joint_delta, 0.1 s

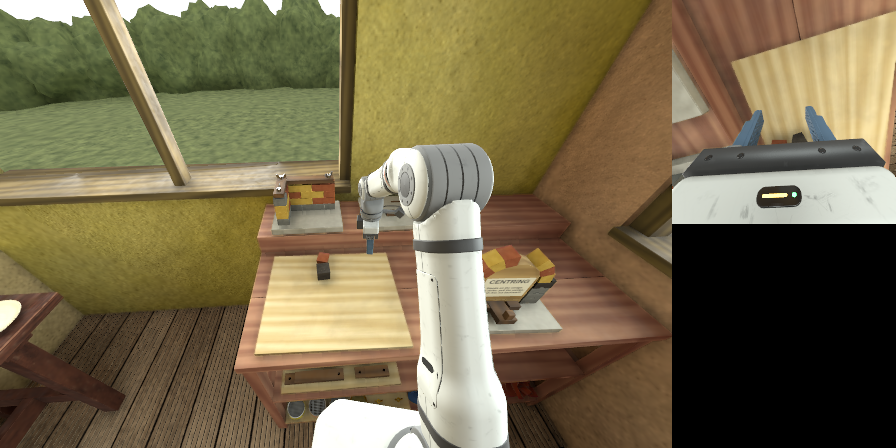R joints -14 33 94 -4 53 -74, 613 123 177, 0 -6 -100, -100 -1 0, 61. Torso joints 531. Base. Head 8 39. Camera 9 162 753, 77 10 -63, 13 -99 0

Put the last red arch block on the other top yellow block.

R454540459515496550500 B500500500
